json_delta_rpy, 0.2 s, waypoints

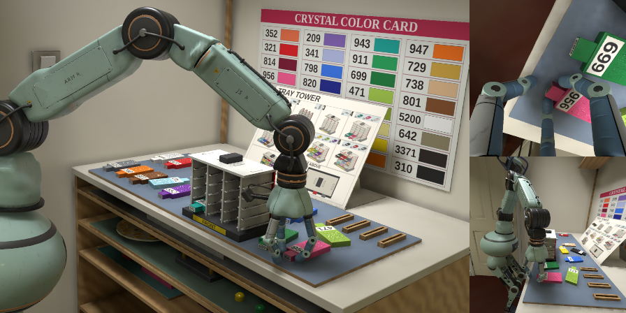R 350 -482 25, 0 -1 -100, 100 2 0, 37, tips 0 -26 147, 23 13 147, -23 13 147. Base. Camera -471 -1240 527, 64 73 -26, 76 -65 5

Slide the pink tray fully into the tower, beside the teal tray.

{"arm": {"position": {"x": 0.0, "y": 0.0, "z": -1.9}, "index": {"index_x": 0.0, "index_y": 0.5, "index_z": 0.0}, "middle": {"middle_x": -0.5, "middle_y": 0.1, "middle_z": 0.0}}}
